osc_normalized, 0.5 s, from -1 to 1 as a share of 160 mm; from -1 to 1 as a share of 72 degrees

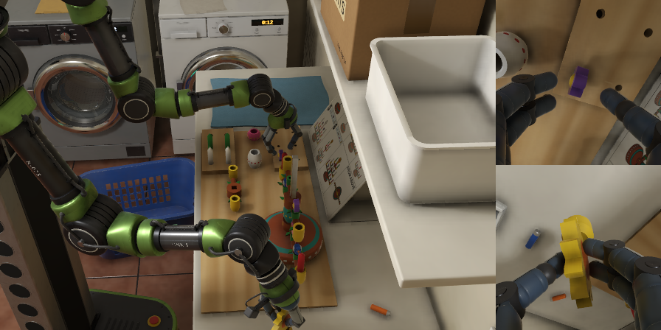R 653 -297 172, 9 13 -99, -82 58 0, 11, tips 0 -15 145, 12 12 147, -12 15 146. L 564 377 79, 1 0 -100, 89 46 1, 39, tips 0 29 145, 12 -27 147, -12 -27 147. Base. Camera 707 -1022 1233, -13 74 -66, 99 17 0

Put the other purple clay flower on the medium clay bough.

[0.000, 0.000, 0.000, 0.000, 0.000, 0.000, 1.00, 0.000, 0.000, 0.000, 0.000, 0.000, 0.000, 0.000, 0.000, 0.000, 0.001, 0.001, -0.113, 0.000, 0.000, 0.000, 0.55, 0.000, -0.021, 0.000, 0.000, 0.016, 0.000, 0.000, 0.022, 0.000, 0.000, 0.000, 0.000]
